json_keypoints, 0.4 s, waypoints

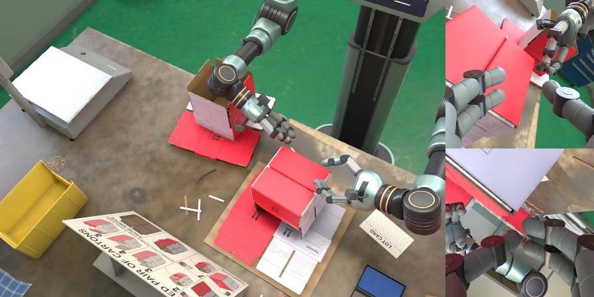R 419 -65 208, 9 90 -42, -74 -22 -64, 1, tips 0 -8 142, 12 10 144, -12 10 144. L 493 75 253, -11 -91 -40, -78 -17 60, 34, tips 0 30 146, 12 -21 147, -12 -22 147. Base. Camera 943 203 1151, -37 -36 -85, -55 83 -12
{"right": {"points": [408.2, -173.2, 258.1, 426.7, -62.3, 214.9, 411.2, -66.9, 201.5], "thumb": [0.0, -7.9, 141.7], "index": [11.5, 10.1, 144.2], "middle": [-11.5, 10.3, 144.0]}, "left": {"points": [505.3, 184.4, 300.8, 471.6, 70.4, 269.2, 513.4, 79.7, 236.7], "thumb": [0.0, 29.6, 146.0], "index": [11.5, -21.0, 147.0], "middle": [-11.5, -21.7, 147.1]}, "base": [0.0, 0.0, 0.000]}

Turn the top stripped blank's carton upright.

{"right": {"points": [420.0, -198.9, 254.7, 438.5, -85.6, 215.2, 418.5, -97.6, 187.8], "thumb": [0.0, -17.5, 145.1], "index": [11.5, 16.1, 146.6], "middle": [-11.5, 16.1, 146.5]}, "left": {"points": [507.0, 194.9, 287.3, 485.9, 81.8, 248.9, 506.6, 92.1, 223.0], "thumb": [0.0, 17.9, 146.0], "index": [11.5, -16.2, 147.0], "middle": [-11.5, -15.7, 147.1]}}
